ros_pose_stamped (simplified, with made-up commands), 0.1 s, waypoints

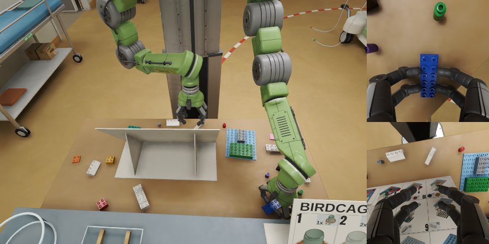R 231 -65 160, 0 0 -100, 35 94 0, 43, tips 19 -30 146, 18 29 146, -18 29 146, -18 -30 146. L 568 167 5, 0 0 -100, 94 33 0, 26, tips 18 22 130, 18 -20 129, -18 -20 130, -18 22 130. Base. Camera 842 -151 802, -68 5 -73, 15 99 -7
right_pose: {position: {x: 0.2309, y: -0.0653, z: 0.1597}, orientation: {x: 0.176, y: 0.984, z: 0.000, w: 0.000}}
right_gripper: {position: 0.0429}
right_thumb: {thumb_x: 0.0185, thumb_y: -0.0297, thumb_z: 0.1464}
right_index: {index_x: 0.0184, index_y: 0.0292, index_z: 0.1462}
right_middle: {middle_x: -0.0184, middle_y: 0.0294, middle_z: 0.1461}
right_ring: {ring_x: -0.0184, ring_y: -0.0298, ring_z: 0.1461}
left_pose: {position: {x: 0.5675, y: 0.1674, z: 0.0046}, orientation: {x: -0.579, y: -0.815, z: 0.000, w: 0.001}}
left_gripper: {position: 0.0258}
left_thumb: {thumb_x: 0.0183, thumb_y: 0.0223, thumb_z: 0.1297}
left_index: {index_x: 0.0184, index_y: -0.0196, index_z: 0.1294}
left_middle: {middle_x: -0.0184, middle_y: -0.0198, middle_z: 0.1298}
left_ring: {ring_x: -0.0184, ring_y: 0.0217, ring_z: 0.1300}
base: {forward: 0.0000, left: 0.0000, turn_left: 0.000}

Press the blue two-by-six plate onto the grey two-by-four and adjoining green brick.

right_pose: {position: {x: 0.2311, y: -0.0654, z: 0.1597}, orientation: {x: 0.174, y: 0.985, z: -0.001, w: 0.001}}
right_gripper: {position: 0.0427}
right_index: {index_x: 0.0184, index_y: 0.0296, index_z: 0.1461}
right_middle: {middle_x: -0.0184, middle_y: 0.0294, middle_z: 0.1460}
right_ring: {ring_x: -0.0184, ring_y: -0.0298, ring_z: 0.1460}
left_pose: {position: {x: 0.5649, y: 0.1676, z: 0.0187}, orientation: {x: -0.579, y: -0.815, z: 0.000, w: 0.001}}
left_gripper: {position: 0.0118}
left_thumb: {thumb_x: 0.0183, thumb_y: 0.0189, thumb_z: 0.1279}
left_index: {index_x: 0.0184, index_y: -0.0114, index_z: 0.1257}
left_middle: {middle_x: -0.0184, middle_y: -0.0115, middle_z: 0.1264}
left_ring: {ring_x: -0.0184, ring_y: 0.0118, ring_z: 0.1257}
base: {forward: -0.0003, left: 0.0003, turn_left: 0.000}
